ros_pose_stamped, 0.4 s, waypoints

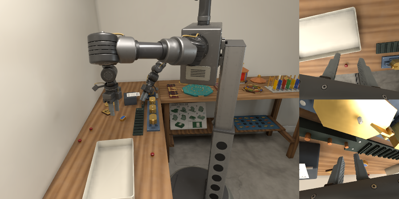R 519 -229 76, 31 53 -79, -86 51 0, 22. L 440 340 284, 0 -1 -100, 0 -100 1, 40. Base. Camera -39 1091 762, 32 -84 -43, -94 -33 -4
right_pose: {position: {x: 0.5191, y: -0.2293, z: 0.0757}, orientation: {x: -0.471, y: 0.821, z: 0.161, w: 0.280}}
right_gripper: {position: 0.0220}
left_pose: {position: {x: 0.4399, y: 0.3403, z: 0.2839}, orientation: {x: 1.000, y: 0.001, z: 0.000, w: 0.003}}
left_gripper: {position: 0.0404}
base: {forward: 0.0000, left: 0.0000, turn_left: 0.000}

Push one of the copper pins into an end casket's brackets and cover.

right_pose: {position: {x: 0.5204, y: -0.2289, z: 0.0539}, orientation: {x: -0.467, y: 0.823, z: 0.161, w: 0.282}}
left_pose: {position: {x: 0.4398, y: 0.3403, z: 0.2837}, orientation: {x: 1.000, y: 0.000, z: 0.001, w: 0.002}}
